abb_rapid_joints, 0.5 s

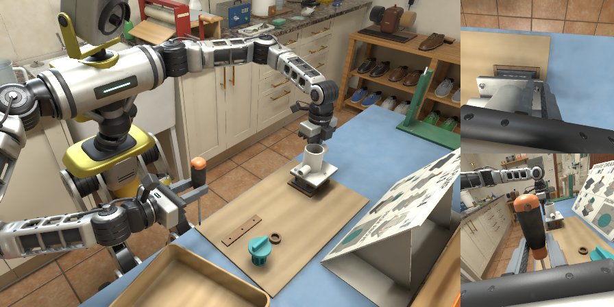R joints 52 45 -64 105 -43 39 -74, 421 5 989, 0 99 -13, 100 0 1, 29. L joints 90 68 -98 84 91 -82 7, 461 427 885, 0 0 -100, 17 99 0, 14. Torso joints 381. Base. Camera 881 -318 1494, -59 55 -60, 69 73 -1
T_ROB_R: MoveAbsJ [52.3,44.7,-63.8,104.7,-43.4,38.8,-73.7], vmax, fine, tool0;
T_ROB_R: g_MoveTo 29.3;
T_ROB_L: MoveAbsJ [90.1,67.5,-97.9,84.1,90.9,-82.5,6.9], vmax, fine, tool0;
T_ROB_L: g_MoveTo 14.0;
Set_torso [380.5];
Set_base [0.0,0.0,0.0];

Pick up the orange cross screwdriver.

T_ROB_R: MoveAbsJ [47.5,44.5,-59.6,103.3,-39.0,41.1,-79.6], vmax, fine, tool0;
T_ROB_R: g_MoveTo 19.4;
T_ROB_L: MoveAbsJ [90.2,67.5,-97.9,84.1,90.9,-82.5,6.9], vmax, fine, tool0;
